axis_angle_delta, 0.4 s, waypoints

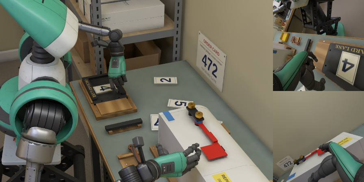R 435 -254 251, 33 90 -28, 94 -32 10, 96, tips 15 -12 123, 21 106 124, 4 106 125, -13 107 122, -28 104 102. L 325 380 93, 26 21 -94, 34 89 29, 41, tips 15 -8 117, 15 -85 118, 6 -43 73, -10 -42 64, -21 -40 58. Base. Camera 154 -1290 1157, 12 83 -55, 99 -15 -1

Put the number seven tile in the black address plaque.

right position: 0.0 0.0 0.0
left position: 5.1 -6.4 1.2; rotation: 0.24 -0.23 -0.94 30.0; gripper: 4.0; thumb: 0.0 0.0 0.0; index: 0.0 0.1 -0.1; middle: 0.0 0.0 0.0; ring: 0.0 0.1 0.1; little: 0.0 0.1 0.1
base: 0.0 0.0 0.0
